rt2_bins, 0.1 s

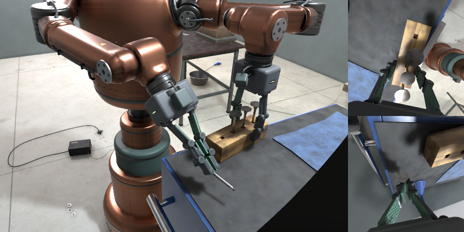R 568 448 1037, 28 64 -71, -87 48 9, 5. L 371 508 1019, 0 0 -100, -56 -83 0, 59. Camera 984 511 1414, -80 -27 -53, -33 95 1

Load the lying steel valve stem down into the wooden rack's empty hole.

0 127 128 134 131 140 119 255 128 128 128 128 128 128 163
